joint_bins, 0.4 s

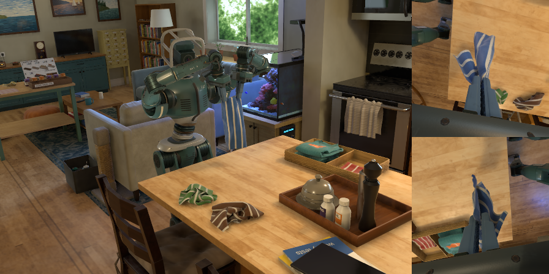R joints 121 23 -87 81 123 -98 -26, 443 -45 358, 0 21 -98, -100 -1 0, 6. L joints 119 23 -83 81 120 -100 -25, 445 48 357, 1 -21 -98, 100 0 0, 3. Torso joints 458. Base. Camera 1956 -1214 843, -77 54 -33, 58 81 -5

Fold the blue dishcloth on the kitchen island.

127 136 131 142 129 129 128 0 129 131 129 144 129 134 147 1 128 128 128 128
